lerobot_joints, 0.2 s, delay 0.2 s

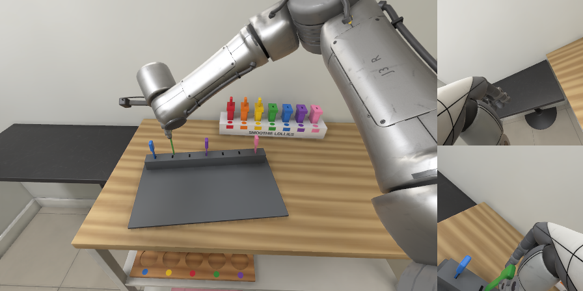R joints 113 38 -116 104 68 -59 112, 711 -47 956, 0 -1 -100, 97 -23 0, 7, tips 16 33 134, 17 65 135, 7 47 76, -11 43 67. L joints 61 89 -31 129 82 -85 57, 561 354 1128, 0 0 -100, -100 0 0, 104, tips 9 10 133, 25 -112 135, 7 -113 135, -11 -113 131. Torso joints 640. Base. Head -18 39. Camera 136 -24 1349, 73 -24 -63, -31 -95 0
{"right_j1.pos": 112.9, "right_j2.pos": 38.5, "right_j3.pos": -115.6, "right_j4.pos": 104.1, "right_j5.pos": 68.4, "right_j6.pos": -59.2, "right_j7.pos": 111.6, "right_grip.pos": 6, "right_thumb_x.pos": 15.7, "right_thumb_y.pos": 33.0, "right_thumb_z.pos": 133.6, "right_index_x.pos": 16.8, "right_index_y.pos": 64.8, "right_index_z.pos": 134.8, "right_middle_x.pos": 6.8, "right_middle_y.pos": 47.1, "right_middle_z.pos": 75.7, "right_ring_x.pos": -10.7, "right_ring_y.pos": 43.5, "right_ring_z.pos": 66.8, "left_j1.pos": 61.0, "left_j2.pos": 88.9, "left_j3.pos": -31.1, "left_j4.pos": 128.9, "left_j5.pos": 81.7, "left_j6.pos": -85.0, "left_j7.pos": 56.9, "left_grip.pos": 100, "left_thumb_x.pos": 8.8, "left_thumb_y.pos": 9.9, "left_thumb_z.pos": 133.1, "left_index_x.pos": 24.9, "left_index_y.pos": -112.5, "left_index_z.pos": 134.8, "left_middle_x.pos": 6.5, "left_middle_y.pos": -112.5, "left_middle_z.pos": 135.3, "left_ring_x.pos": -11.4, "left_ring_y.pos": -113.1, "left_ring_z.pos": 131.3, "t1.pos": 639.6, "forward.pos": 0.0, "left.pos": 0.0, "turn_left.pos": 0.0, "pan.pos": -18.2, "tilt.pos": 39.1}

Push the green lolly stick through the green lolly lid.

{"right_j1.pos": 114.3, "right_j2.pos": 48.5, "right_j3.pos": -117.7, "right_j4.pos": 105.0, "right_j5.pos": 70.1, "right_j6.pos": -56.4, "right_j7.pos": 103.2, "right_grip.pos": 0, "right_thumb_x.pos": 18.6, "right_thumb_y.pos": 61.7, "right_thumb_z.pos": 123.1, "right_index_x.pos": 21.9, "right_index_y.pos": 38.9, "right_index_z.pos": 124.0, "right_middle_x.pos": 6.9, "right_middle_y.pos": 47.2, "right_middle_z.pos": 71.7, "right_ring_x.pos": -10.7, "right_ring_y.pos": 44.5, "right_ring_z.pos": 62.8, "left_j1.pos": 61.0, "left_j2.pos": 88.9, "left_j3.pos": -31.0, "left_j4.pos": 128.8, "left_j5.pos": 81.7, "left_j6.pos": -85.0, "left_j7.pos": 56.9, "left_grip.pos": 100, "left_thumb_x.pos": 8.8, "left_thumb_y.pos": 9.9, "left_thumb_z.pos": 133.1, "left_index_x.pos": 24.9, "left_index_y.pos": -112.5, "left_index_z.pos": 134.8, "left_middle_x.pos": 6.5, "left_middle_y.pos": -112.5, "left_middle_z.pos": 135.3, "left_ring_x.pos": -11.4, "left_ring_y.pos": -113.1, "left_ring_z.pos": 131.3, "t1.pos": 638.9, "forward.pos": 0.0, "left.pos": 0.0, "turn_left.pos": 0.0, "pan.pos": -18.1, "tilt.pos": 39.2}
